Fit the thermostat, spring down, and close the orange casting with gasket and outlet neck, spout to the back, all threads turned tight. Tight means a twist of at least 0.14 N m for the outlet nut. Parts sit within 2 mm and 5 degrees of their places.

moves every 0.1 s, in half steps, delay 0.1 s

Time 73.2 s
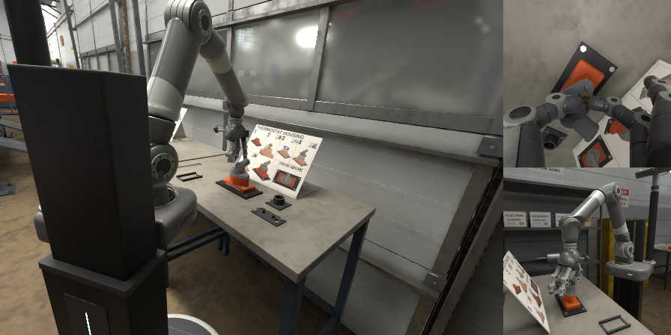C517 R486576507500600500525500597005t500482658i530595676m500511660r470595676e454455427

R499516498
hold
hold
hold
R502502499
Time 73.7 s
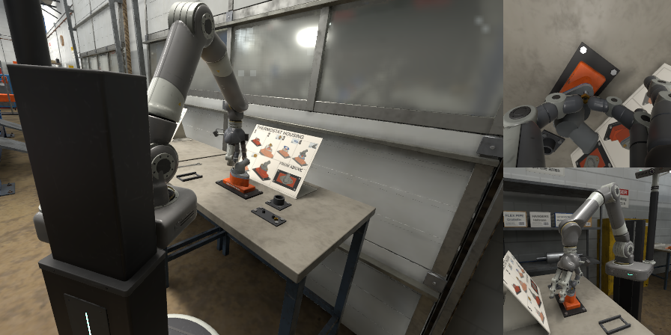C517 R485579507500600500525500597005t500482658i530595676m500511660r470595676e456456429

R502506499
R504510500
R503510501
R502510499
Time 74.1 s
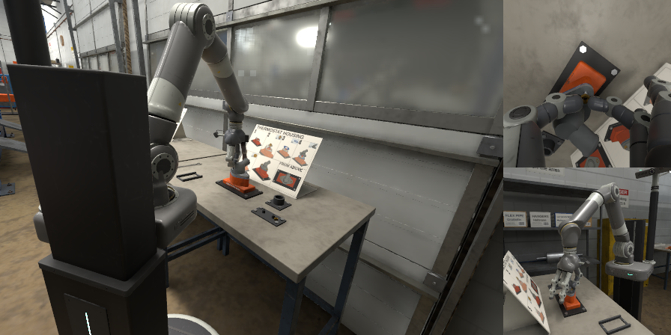C517 R486580507500600500525500597005t500482658i530595676m500511660r470595676e456457430

R500510500
R500510500
R500508500
hold
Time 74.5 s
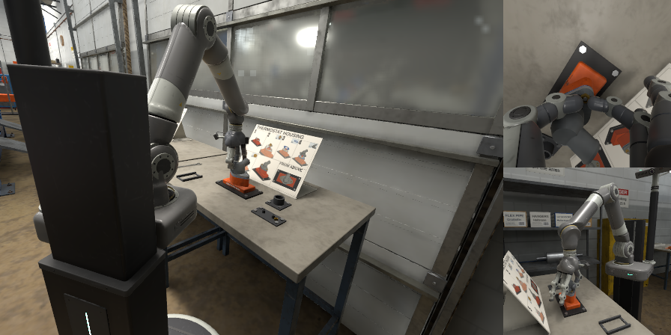C517 R486582507500600500525500597005t500482658i530595676m500511660r470595676e457457431

R500500500
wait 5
R500502500503516501500
R500502500503530501500
R500502500500536500500
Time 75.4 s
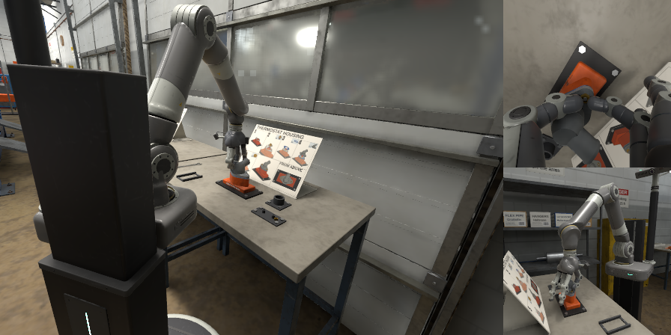C517 R486582507500600500529500596005t500482658i530595676m500511660r470595676e457457431

R502502499498538501500
R502502499500538500500
R502502499500536500500
R502502499500536500500
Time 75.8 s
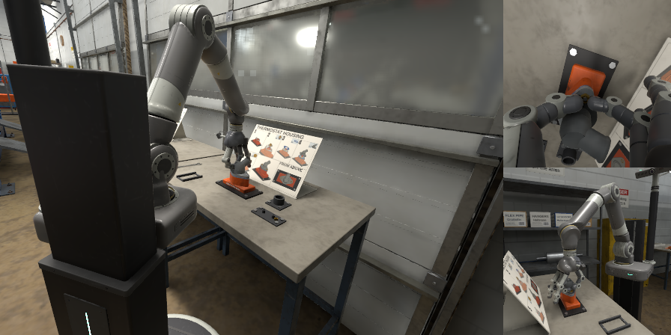C517 R486582507500600501555500584005t500482658i530595676m500511660r470595676e455457431

R502502499500536500500
R502502499500536500500
R502502499500536500500
R502502499500536500500
